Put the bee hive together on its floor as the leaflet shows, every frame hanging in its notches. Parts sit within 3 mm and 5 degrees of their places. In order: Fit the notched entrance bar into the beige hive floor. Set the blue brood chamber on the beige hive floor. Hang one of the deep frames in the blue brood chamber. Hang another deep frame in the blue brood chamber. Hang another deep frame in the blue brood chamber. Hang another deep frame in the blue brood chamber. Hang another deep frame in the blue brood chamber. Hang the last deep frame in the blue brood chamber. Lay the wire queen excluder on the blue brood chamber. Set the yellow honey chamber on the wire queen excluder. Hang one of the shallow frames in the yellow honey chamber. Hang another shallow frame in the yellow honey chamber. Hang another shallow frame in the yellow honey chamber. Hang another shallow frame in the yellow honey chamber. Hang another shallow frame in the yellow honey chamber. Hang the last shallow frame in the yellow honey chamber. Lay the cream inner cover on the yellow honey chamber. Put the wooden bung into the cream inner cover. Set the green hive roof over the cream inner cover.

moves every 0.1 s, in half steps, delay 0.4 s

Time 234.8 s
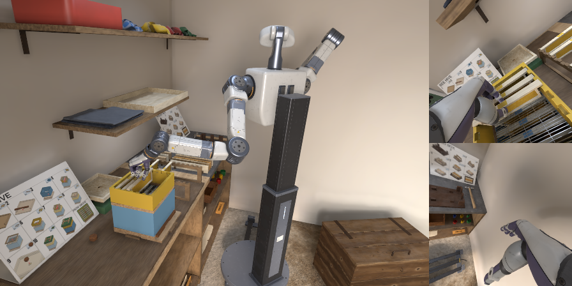C522 R634598730500600500450500587096t515488623i521606624m504606625r487607622l472604602e672493656 L423651508498600501597502474002t515466624i516441626m507456565r490459558l478459552e527613505

L500500500t501496499i501504499
Lt501500500i500501500
Lt500502500i500498500
Lt500503500i500497500
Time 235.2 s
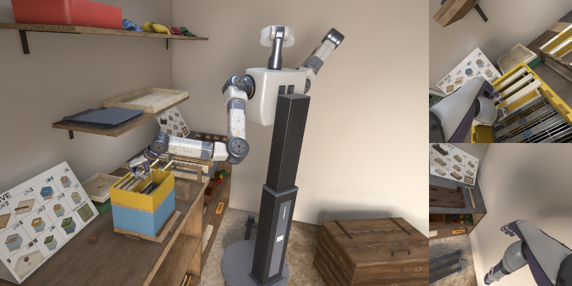C522 R634598730500600500450500587096t515488623i521606624m504606625r487607622l472604602e672493656 L423652508498600501597502474002t515466624i516441626m507456565r490459558l478459552e527613506

hold
Lt500501500m500500501r500500501l500500501
Li499499500m500502503r500501504l500501504
hold
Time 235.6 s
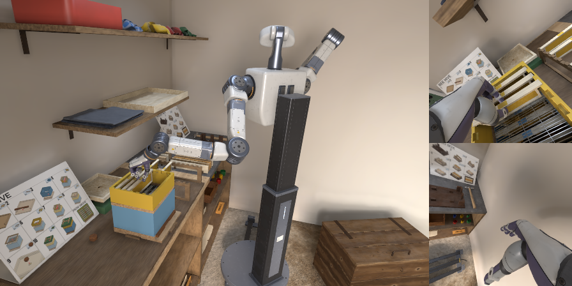C522 R634598730500600500450500587096t515488623i521606624m504606625r487607622l472604602e672493656 L423652508498600501597502474005t515468625i516440626m507456565r490459558l478459552e527613506

Lm500501503r500500502l501501502
Lr500500501
hold
Lm500499501
hold
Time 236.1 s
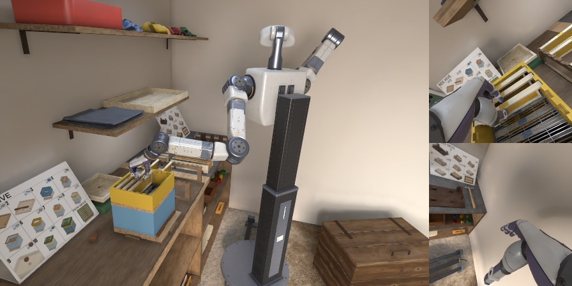C522 R634598730500600500450500587096t515488623i521606624m504606625r487607622l472604602e672493656 L423652508498600501597502474006t515469625i515438626m507457567r490460561l478460555e527613506

L500496500
L500486500
L500472503m500500502r500500501l500500502
L501462512r500500502
L505464532m499501503
L509472561m499500502r500500502l500500502
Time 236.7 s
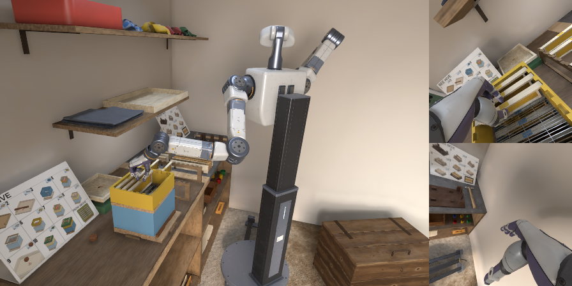C522 R634598730500600500450500587096t515488623i521606624m504606625r487607622l472604602e672493656 L423652508498600501597502474007t515469625i515438626m507457569r490460562l479460555e527613505

L514486583m499500502r500500502
L515502595500500497500m500499502
L515514600r500500502l500500501
L516522602
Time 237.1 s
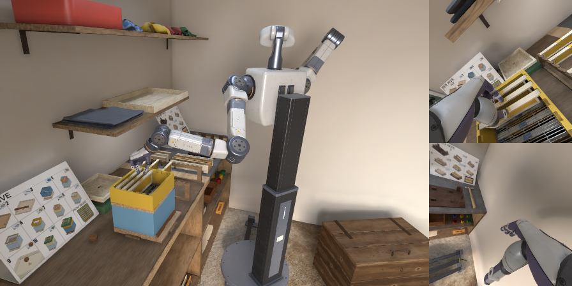C522 R634597730500600500450500587096t515488623i521606624m504606625r487607622l472604602e672493656 L424644513498600501597502474007t515469625i515437626m506457572r490460563l479460557e527611504

L516526599
L516530599
L515534597
L513536599499502498500
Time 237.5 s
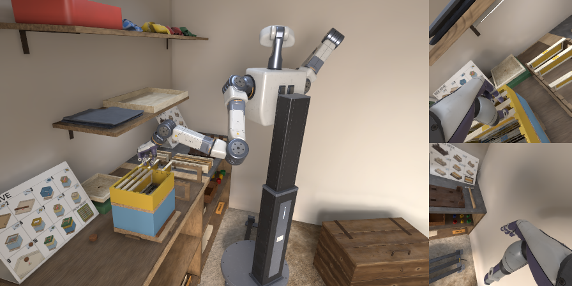C522 R634598730500600500450500587096t515488623i521606624m504606625r487607622l472604602e672493656 L427645533499600501597501474007t515469625i515437626m506456574r490460566l478461559e528615508

L514538596
L512540597
L512542594e490528543
L514546593e486520534
